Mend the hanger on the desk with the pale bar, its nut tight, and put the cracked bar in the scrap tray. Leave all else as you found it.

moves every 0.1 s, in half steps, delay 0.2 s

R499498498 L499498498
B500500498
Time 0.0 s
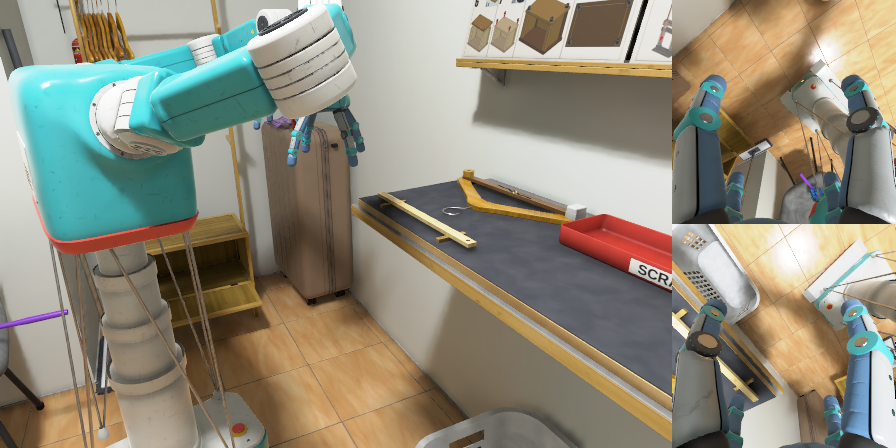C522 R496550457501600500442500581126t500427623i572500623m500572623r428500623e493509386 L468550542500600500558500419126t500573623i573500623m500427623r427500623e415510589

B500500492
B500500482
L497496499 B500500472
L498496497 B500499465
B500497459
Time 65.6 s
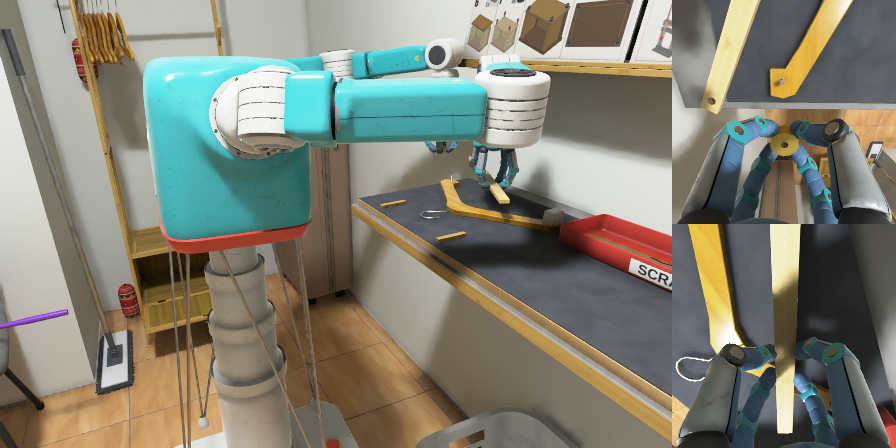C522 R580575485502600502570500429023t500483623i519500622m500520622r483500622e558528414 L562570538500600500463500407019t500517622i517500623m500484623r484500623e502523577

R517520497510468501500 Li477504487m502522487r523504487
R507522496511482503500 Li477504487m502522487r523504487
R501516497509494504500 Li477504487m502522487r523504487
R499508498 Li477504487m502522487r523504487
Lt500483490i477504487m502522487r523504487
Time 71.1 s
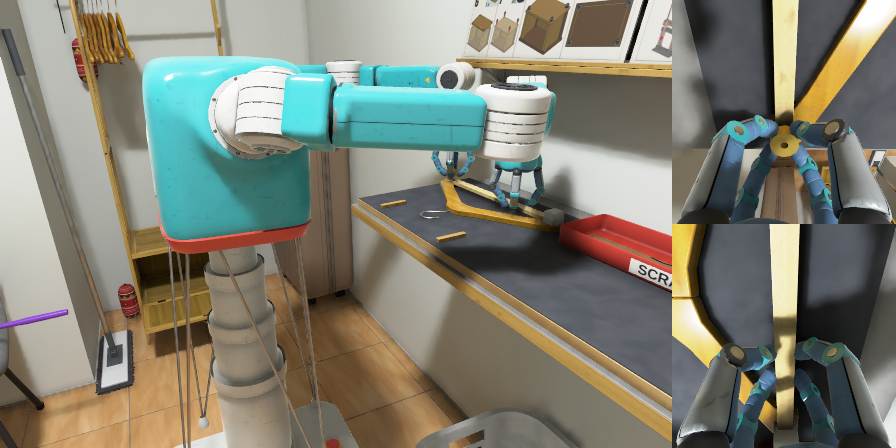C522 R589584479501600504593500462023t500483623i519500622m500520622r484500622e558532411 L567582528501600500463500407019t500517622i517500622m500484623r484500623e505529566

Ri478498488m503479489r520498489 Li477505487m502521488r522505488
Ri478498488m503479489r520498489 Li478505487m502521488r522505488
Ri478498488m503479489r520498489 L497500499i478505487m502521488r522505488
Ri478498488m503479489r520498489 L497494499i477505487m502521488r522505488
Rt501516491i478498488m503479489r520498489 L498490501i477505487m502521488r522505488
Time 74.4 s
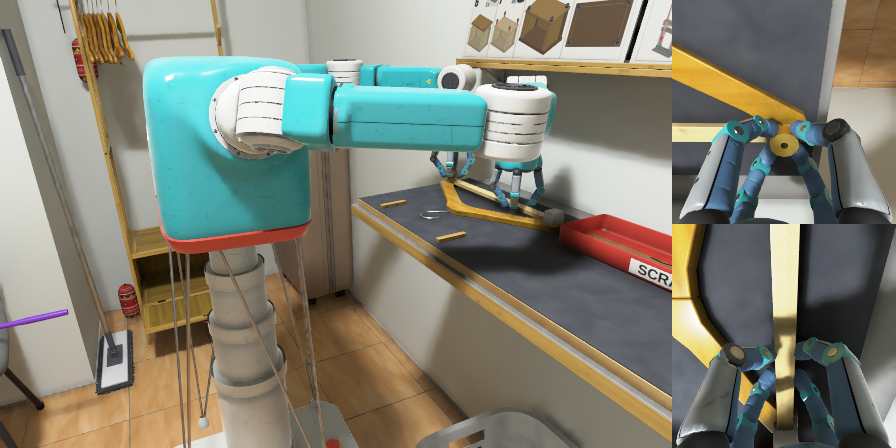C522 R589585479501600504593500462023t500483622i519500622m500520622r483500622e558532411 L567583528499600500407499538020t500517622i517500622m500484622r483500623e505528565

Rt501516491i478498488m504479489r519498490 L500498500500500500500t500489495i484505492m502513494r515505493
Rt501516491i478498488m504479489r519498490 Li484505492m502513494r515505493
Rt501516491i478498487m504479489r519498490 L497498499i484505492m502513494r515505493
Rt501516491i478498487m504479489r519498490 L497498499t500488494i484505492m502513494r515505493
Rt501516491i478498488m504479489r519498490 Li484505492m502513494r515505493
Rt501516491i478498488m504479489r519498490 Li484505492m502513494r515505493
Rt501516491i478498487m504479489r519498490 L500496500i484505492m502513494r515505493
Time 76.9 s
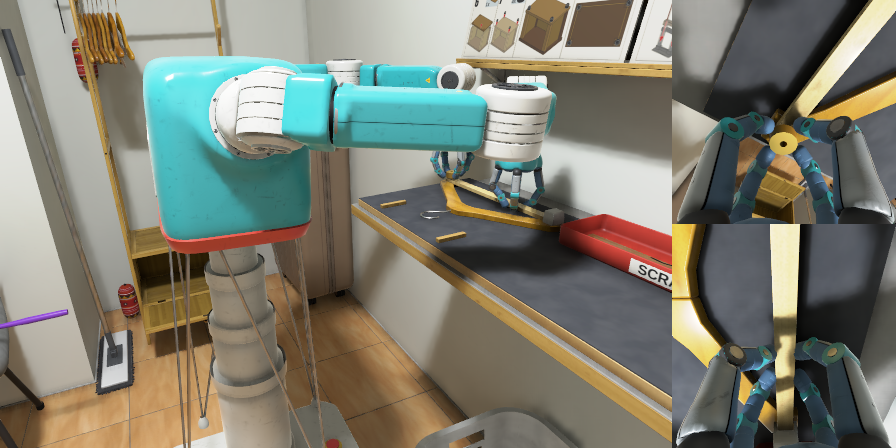C522 R589585479501600504593500462023t500483622i519500622m500519622r483500622e558532411 L567583529499600500531500405030t500522623i522500623m500479623r479500623e505528565

Rt501516491i477498487m504479489r518498490 L498498501502384499500
Rt501516491i478498487m504479489r518498490 L499496498502382499500
Rt501516491i478498487m504479489r518498490 L499496498502382499500
Rt501516491i477498487m504479489r518498490 L500498500501382502500
Rt501516491i477498487m504479489r518498490 L497498499501382502500
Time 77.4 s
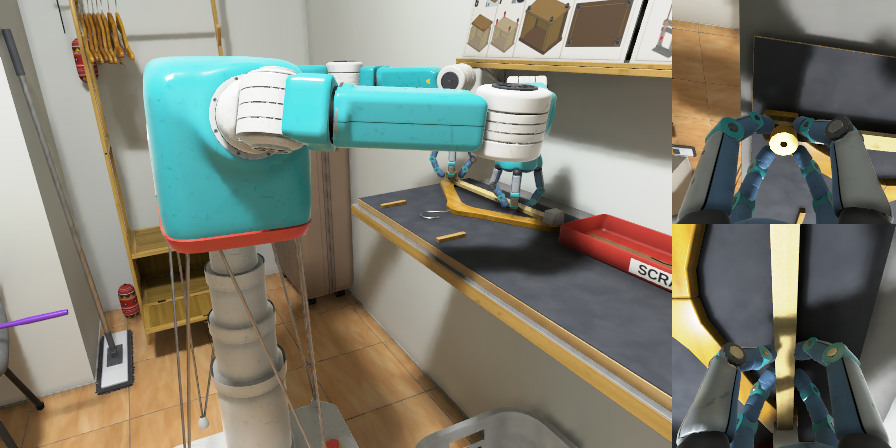C522 R589585479501600504593500462023t500483622i519500622m500519622r483500622e558532411 L567583528500600500599500486030t500521623i522500623m500478623r479500623e505529565

Rt501516491i477498487m504479489r518498490 L497496499500382500500
Rt501516491i478498487m504479489r518498490 L497496499502382499500e500510500
Rt501516491i477498487m504479489r518498490 L500498500503382501500
Rt501516491i477498487m504479489r518498490 L499498498501382502500
Rt501516491i477498487m504479489r518498490 L499498498500382500500
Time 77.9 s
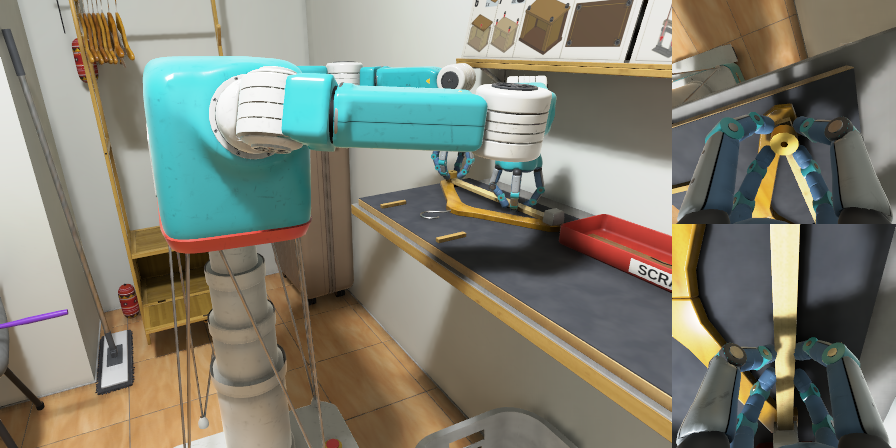C522 R589585479501600504593500462023t500483622i519500622m500519622r483500622e558532411 L567583528500600500557500582030t500521623i522500623m500478623r479500623e505530565

Rt501516491i477498487m504479489r518498490 L497498499502382499500
Rt501516491i477498487m504479489r518498490 L497496499502382499500
Rt501516491i477498487m504479489r518498490 L497496499500414500500
Rt501516491i477498487m504479489r518498490 L498498501500460500500
Rt501516491i477498487m504479489r518498491
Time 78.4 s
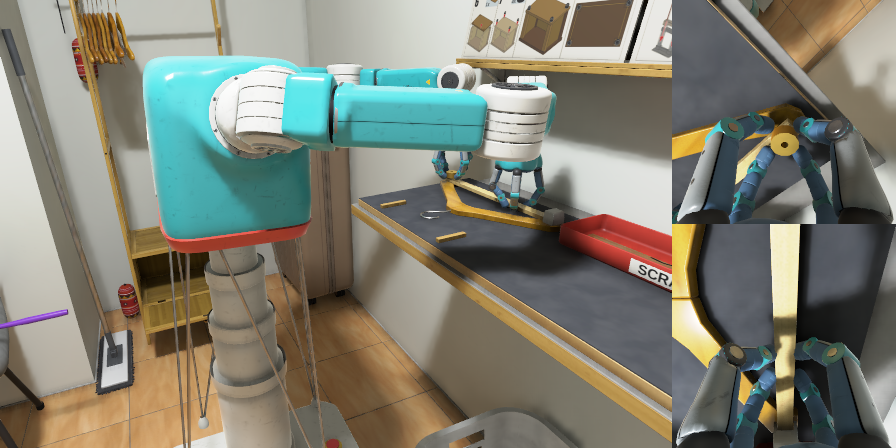C522 R589585479501600504593500462023t500483622i519500622m500519622r483500622e558532411 L567583528500600500452500588030t500521623i522500623m500478623r479500623e505531565

Rt501516491i477498487m504479489r518498491
Rt501516491i477498487m504479489r518498491 L499496498t500499500r501500500
Rt501516491i477498487m504479489r518498490 Lt500494500i496500501m500504500r505500500
Rt501516491i477498487m504479489r518498490
Rt501516491i477498487m504479489r518498490 L499498498500532500500t500494500i495500500m500504500r505500500
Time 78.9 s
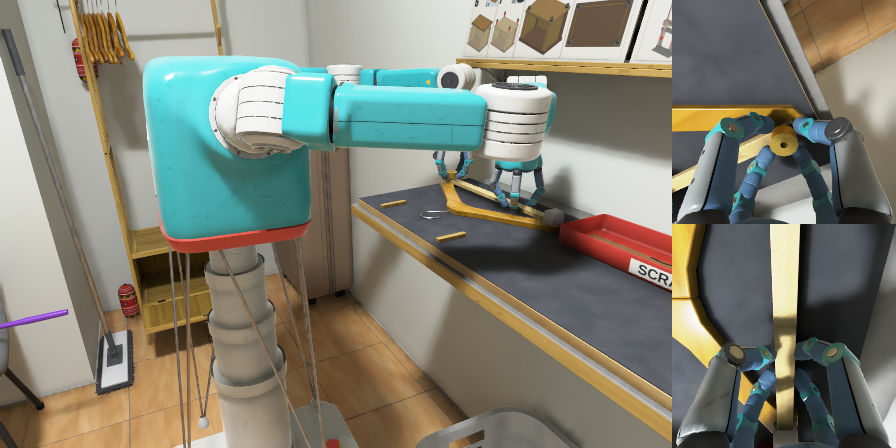C522 R589585479501600504593500462023t500483622i519500622m500519622r483500622e558532411 L567583528500600500437500578029t500521623i522500623m500479623r479500623e505531565

Rt501516491i477498487m504479489r518498491 L499498498500580500500t500500499i494500499m500505500r501500499
Rt501516491i477498487m504479489r518498491 L499498498500608500500t500498499i498500499m500501500r502500499
Rt501516491i477498487m504479489r518498491 L499498498498616501500t500493497i493500497m500507497r509500496
Rt501516491i477498487m504479489r518498490 L497498499498618501500t500488495i488500494m500512494r514500494
Rt501516491i477498487m504479489r518498490 L499498498499618498500
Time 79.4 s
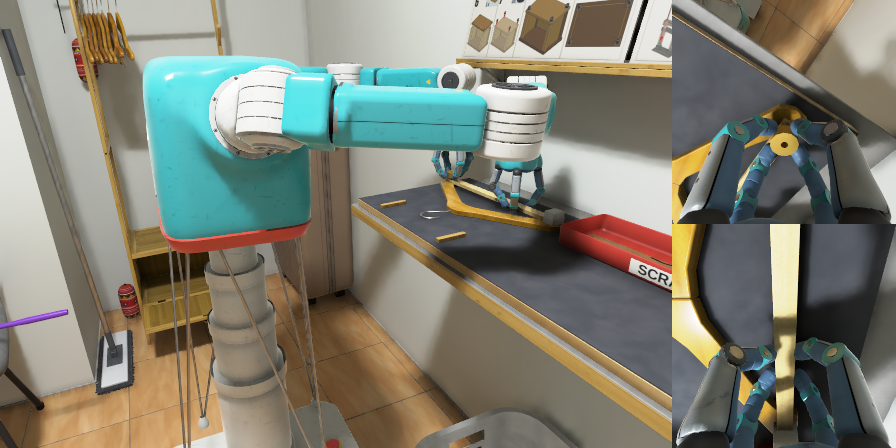C522 R589585479501600504593500462023t500483622i519500622m500519622r483500622e558532411 L567583528499600500493500600023t500518624i518500623m500482624r481500623e505530565

Rt501516491i477498487m504480489r518498490 L499496498499620498500
Rt501516491i477498487m504479489r518498491 L497496499498618501500
Rt501516491i477498487m504480489r518498491 L497496499498618501500i488500494m500512494r513500494
Rt501516491i477498487m504480489r518498491 L499496498499618498500
Rt501516491i477498487m504480489r518498491 L499496498499618498500
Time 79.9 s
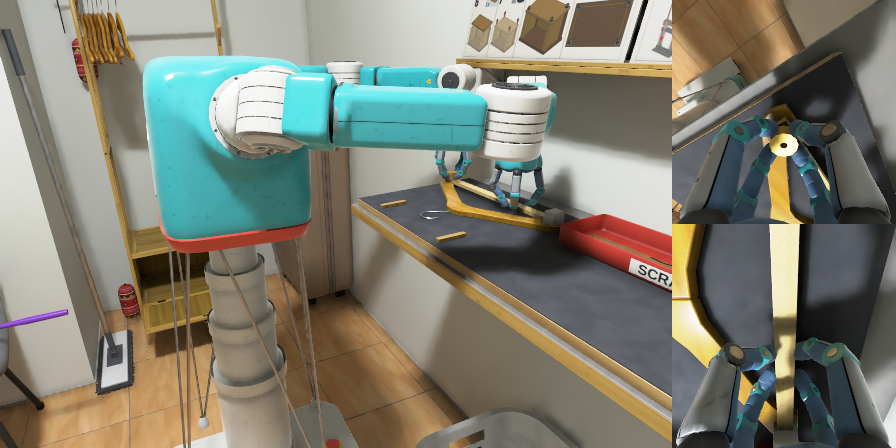C522 R589585479501600504593500462023t500483622i519500622m500519622r483500622e558532411 L567583528499600500591501541020t500516624i517500623m500483623r483500623e505529565

Rt501516491i477498487m504480489r518498490 L499496498500618500500
Rt501516491i477498487m504480489r518498490 L497498499500618500500
Rt501516491i477498487m504480489r518498490 L497498499497618499500i489500495m500511495r512500495
Rt501516491i477498487m504480489r518497491 L498496501497618499500
Rt501516491i477498487m504480489r518497491 L498496501500618500500e500506500
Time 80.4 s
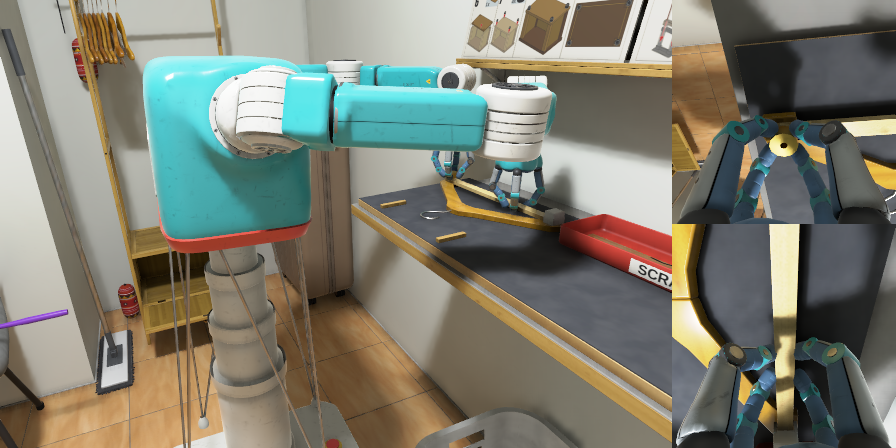C522 R589585479501600504593500462023t500483622i519500622m500519622r483500622e558532411 L567583528499600500583501445020t500516624i517500623m500483623r483500623e505528565

Rt501516491i477498487m504480489r518497491 L498496501500618500500
Rt501516491i477498487m504480490r518497491 L497498499500618500500
Rt501516491i477498487m504480490r518497491 L500496500500618500500
Rt501516491i477498487m504480490r518497491 L500496500498618501500
Rt501516491i477498487m504480489r518497490 L497498499497618499500
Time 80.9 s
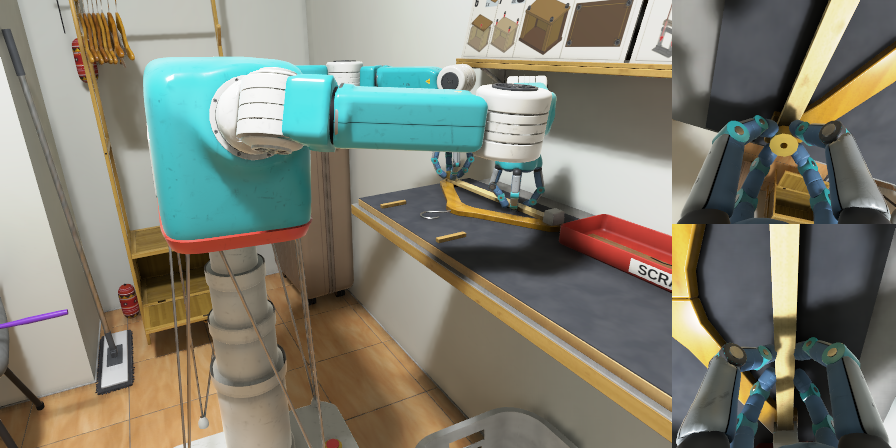C522 R589585479501600504593500462023t500483622i519500622m500519622r483500622e558532411 L567583528499600500476500403020t500516624i517500623m500483623r483500623e505528565

Rt501516491i477498487m504480489r518497490 L497498499499618498500
Rt501516491i477498487m504480490r518497491 L497496499500618500500
Rt501516491i477498487m504480490r518497491 L499496498500618500500
Rt501516491i477498487m504480490r518497491 L499498498500618500500
Rt501516491i477497487m504480490r518497491 L499496498500618500500
